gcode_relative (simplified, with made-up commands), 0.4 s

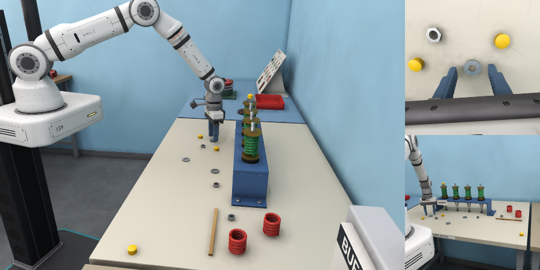R 563 382 24, 0 0 -100, -61 80 0, 50. Base. Camera 928 -724 507, -32 87 -38, 94 35 1

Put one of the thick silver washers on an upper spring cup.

G91 G1 X-0.6 Y-0.8 Z-8.2 A0.0 B0.0 C0.0 S38.8
